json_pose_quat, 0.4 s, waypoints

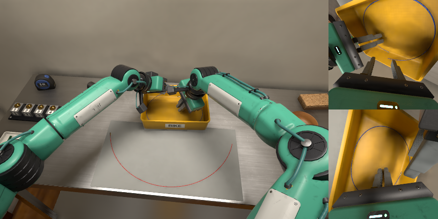R 751 -320 879, 25 30 -92, 88 33 35, 7. L 791 -275 932, 34 -66 -67, 46 74 -50, 48. Camera 180 -231 1553, 64 -3 -77, -6 -100 -1
{"right": {"position": [0.751, -0.320, 0.879], "rotation": [0.022, 0.545, 0.814, 0.198], "gripper": 0.007}, "left": {"position": [0.791, -0.275, 0.932], "rotation": [0.247, 0.166, 0.898, -0.323], "gripper": 0.048}}

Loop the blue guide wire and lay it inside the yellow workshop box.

{"right": {"position": [0.776, -0.326, 0.881], "rotation": [0.117, 0.332, 0.917, 0.190], "gripper": 0.028}, "left": {"position": [0.756, -0.218, 0.996], "rotation": [0.209, 0.171, 0.922, -0.278]}}
